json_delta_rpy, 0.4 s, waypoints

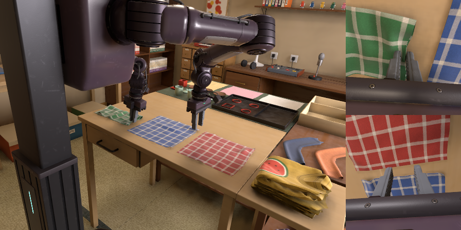R 456 -167 881, 6 0 -100, -100 3 -6, 36. L 433 200 794, 0 13 -99, 6 -99 -13, 10. Base. Camera -388 -655 1332, 74 55 -39, 61 -79 6

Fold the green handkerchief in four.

{"right": {"position": {"x": 0.4, "y": 1.1, "z": 1.2}, "rotation": {"roll": 0.0, "pitch": 0.1, "yaw": 0.0}}, "left": {"position": {"x": -1.1, "y": 2.7, "z": -1.4}, "rotation": {"roll": 0.3, "pitch": -0.1, "yaw": 0.0}, "grip": 0.22}, "base": {"forward": 0.0, "left": -0.1, "turn_left": 0.0}}
